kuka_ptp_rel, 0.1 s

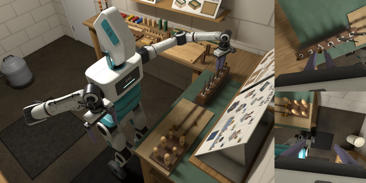R joints -4 117 43 115 133 -107 44, 290 -325 346, 0 0 -100, 1 -100 0, 128. L joints 98 71 -83 61 -95 104 -26, 451 602 180, 0 0 -100, -27 -96 0, 32. Torso joints 385. Base. Camera 855 -606 1182, -52 48 -71, 75 65 -10

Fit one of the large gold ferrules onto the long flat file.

L: PTP_REL {A1 0.59, A2 1.74, A3 0.76, A4 4.73, A5 0.81, A6 1.48, A7 1.17}
L: GRIP(42.0)
